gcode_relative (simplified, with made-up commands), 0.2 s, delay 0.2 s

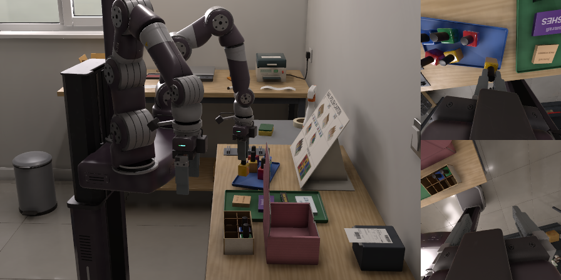R 259 -358 290, 0 0 -100, 0 -100 0, 94. L 299 274 111, 0 0 -100, -18 -98 0, 16. Base. Camera 558 -1494 821, -20 92 -34, 98 21 -1

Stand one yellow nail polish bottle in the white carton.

T2 G91 G1 X3.3 Y-23.9 Z33.3 A0.0 B0.1 C2.1 S0.0
